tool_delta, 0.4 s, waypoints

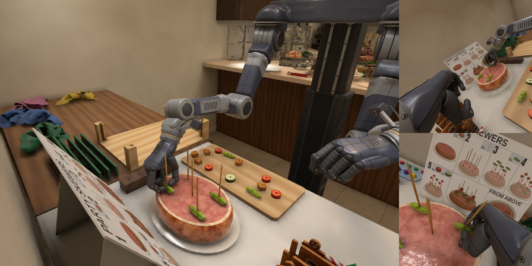R -89 422 514, 21 95 -23, -74 -1 -68, 4, tips 17 32 106, 18 59 108, 6 44 68, -10 42 60, -21 40 54. L 263 296 407, -47 88 10, 87 44 20, 13, tips 17 -27 106, 17 -66 108, 7 -44 74, -10 -40 66, -21 -39 60. Base. Camera 489, 0 43 90, 100 -1 0

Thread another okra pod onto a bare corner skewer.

R500500500501500500507t500494500i499507500m500500500r499499500l500500500 L500500501500500500499t500501500i500500500m500500499r500500499l500500500 B500500500
